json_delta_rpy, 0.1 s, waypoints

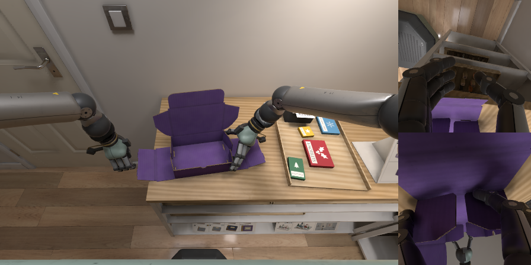R 542 -117 833, -18 56 -81, -98 -20 9, 126, tips 0 -89 136, 23 22 148, 0 85 139, -23 91 136. L 504 285 822, 2 -11 -99, 99 15 0, 30, tips 0 24 145, 23 -23 146, 0 -23 147, -23 -23 146. Base. Head 0 53. Camera 125 1 1506, 61 0 -80, 0 -100 0

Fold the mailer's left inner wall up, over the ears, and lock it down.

{"right": {"position": {"x": 0.3, "y": 1.5, "z": -12.5}, "rotation": {"roll": 0.6, "pitch": -1.2, "yaw": 0.0}, "thumb": {"thumb_x": 0.0, "thumb_y": 2.1, "thumb_z": 1.3}, "index": {"index_x": 0.0, "index_y": -9.5, "index_z": 0.0}, "middle": {"middle_x": 0.0, "middle_y": -0.1, "middle_z": 0.5}, "ring": {"ring_x": 0.0, "ring_y": -1.4, "ring_z": 0.9}}, "left": {"position": {"x": 0.8, "y": 0.1, "z": -0.7}, "rotation": {"roll": 0.2, "pitch": -0.1, "yaw": 0.0}, "grip": 0.23, "thumb": {"thumb_x": 0.0, "thumb_y": 0.0, "thumb_z": 0.2}, "index": {"index_x": 0.0, "index_y": -0.3, "index_z": 0.1}, "middle": {"middle_x": 0.0, "middle_y": 0.1, "middle_z": 0.0}, "ring": {"ring_x": 0.0, "ring_y": -0.1, "ring_z": -0.1}}, "base": {"forward": -0.1, "left": -0.3, "turn_left": 0.0}, "head": {"pan": 0.2, "tilt": 0.0}}
